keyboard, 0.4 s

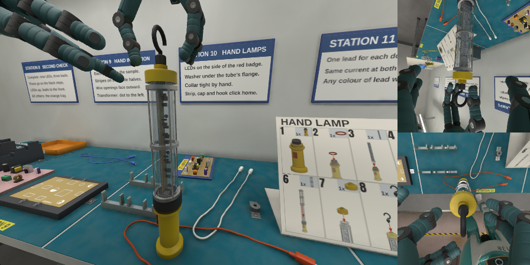R -58 -74 237, 1 100 3, 98 -1 -19, 67, tips 0 -43 146, 12 42 146, -12 41 147. L -132 -51 213, 82 50 28, -33 1 94, 126, tips 0 76 145, 12 -74 147, -12 -74 147. Base. Camera 284, 0 20 98, 100 0 0

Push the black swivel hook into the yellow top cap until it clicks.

R> r9 q1 x21 thumb 0 12 0 index 0 -12 0 middle 0 -12 0
